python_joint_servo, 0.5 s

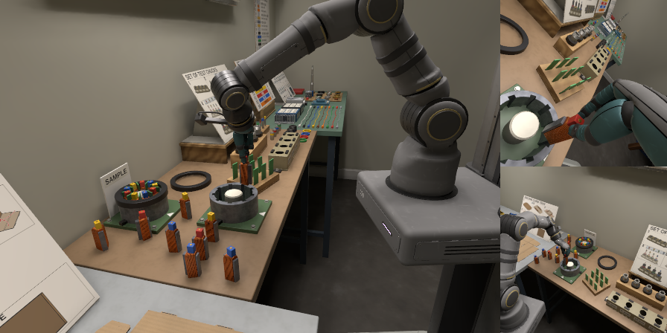R joints 4 27 8 95 -39 77 127, 469 -86 992, 0 0 -100, -30 -95 0, 1, tips 13 30 104, 14 49 105, 6 38 53. Torso joints 575. Base. Camera 441 656 1274, 2 -92 -38, -100 0 -5
arm.servo_j([0.069, 0.470, 0.141, 1.660, -0.682, 1.352, 2.212])
arm.gripper.move(0.001)
arm.move_thumb(0.013, 0.030, 0.104)
arm.move_index(0.014, 0.049, 0.105)
arm.move_middle(0.006, 0.038, 0.053)
torso.move(0.575)
base.move(0.000, 0.000, 0.000)

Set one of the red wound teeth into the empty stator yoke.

arm.servo_j([0.046, 0.566, 0.126, 1.643, -0.689, 1.338, 2.284])
arm.gripper.move(0.000)
arm.move_thumb(0.014, 0.041, 0.100)
arm.move_index(0.015, 0.038, 0.101)
